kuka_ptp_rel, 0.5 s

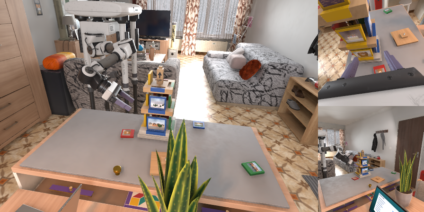R joints -61 101 103 80 125 103 -113, 766 406 169, -11 80 -59, 99 14 0, 74. Torso joints 675. Base. Camera 1520 664 568, -88 -14 -46, -17 98 3

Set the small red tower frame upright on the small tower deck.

PTP_REL {A1 3.94, A2 -6.89, A3 1.13, A4 -7.10, A5 -2.54, A6 -4.02, A7 -2.04}
